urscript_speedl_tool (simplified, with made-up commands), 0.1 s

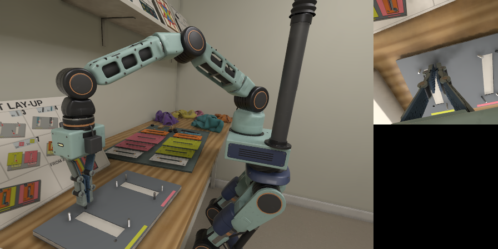R -241 307 415, 0 100 -1, 37 1 93, 4. Base. Camera 359, 2 24 97, 100 -6 0

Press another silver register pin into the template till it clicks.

speedl(in_tool([-0.003, 0.001, 0.033, 0.00, 0.00, 0.00]), a=5)
rq_move(255)
set_base([0.000, 0.000, 0.00])
